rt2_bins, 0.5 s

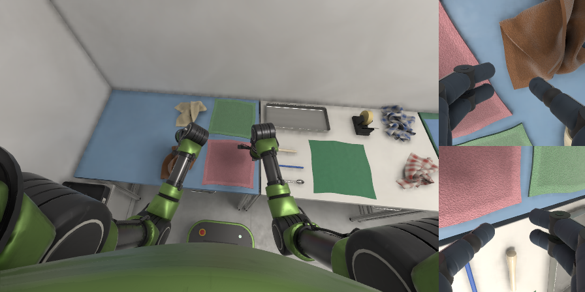R 529 -119 914, 52 0 -86, 86 3 52, 34, tips 0 -26 146, 12 25 147, -12 25 147. L 471 189 929, 0 0 -100, 51 86 0, 34, tips 0 26 146, 12 -25 147, -12 -25 146. Base. Head 6 63. Camera 96 6 1753, 45 5 -89, 10 -99 0

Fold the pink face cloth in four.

0 133 124 128 99 145 191 187 128 128 128 128 128 128 128 128 128 139 124 127 128 129 103 187 128 128 128 128 128 128 128 128 128 128 128 128 128 128
